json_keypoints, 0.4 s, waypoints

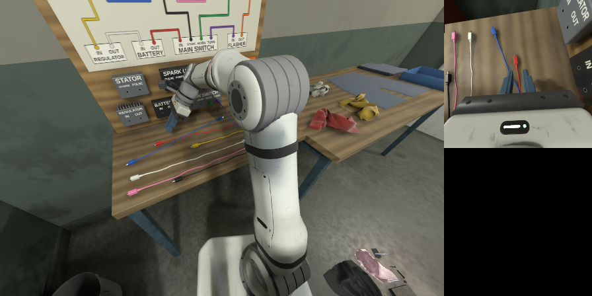R 512 325 891, -20 58 -79, 94 33 1, 20. Base. Camera 5 144 1255, 71 -5 -70, -7 -100 0
{"arm": {"points": [536.0, 255.1, 986.1, 493.3, 318.0, 891.2, 530.8, 331.3, 891.4]}, "base": [0.0, 0.0, 0.000]}

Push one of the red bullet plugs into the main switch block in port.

{"arm": {"points": [523.3, 301.8, 928.1, 473.8, 360.1, 833.5, 509.8, 377.0, 833.4]}, "base": [-0.1, 0.0, 0.000]}
